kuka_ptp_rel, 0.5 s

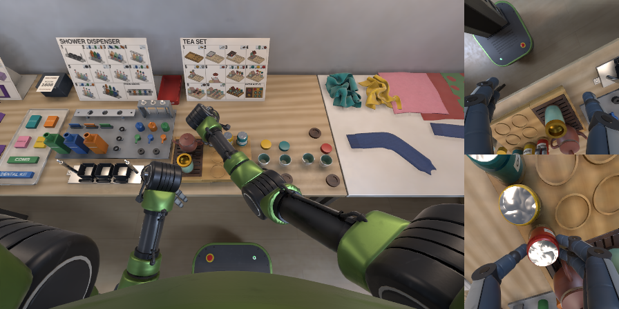R joints -35 31 58 -34 -67 -120, 615 87 886, 0 0 -100, -95 31 0, 39, tips 0 -27 145, 12 30 147, -12 28 146. L joints -13 -22 136 -37 -95 -122, 341 232 966, 0 0 -100, 57 82 0, 126, tips 0 75 145, 12 -74 146, -12 -74 146. Torso joints 707. Base. Head 0 62. Camera 98 2 1694, 47 0 -88, 0 -100 0

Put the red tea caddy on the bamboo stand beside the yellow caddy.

R: GRIP(42.6)
R: SET_thumb({thumb_x 0.0, thumb_y -25.2, thumb_z 7.6})
R: SET_index({index_x 0.0, index_y 22.8, index_z 6.0})
R: SET_middle({middle_x 0.0, middle_y 20.0, middle_z 5.3})
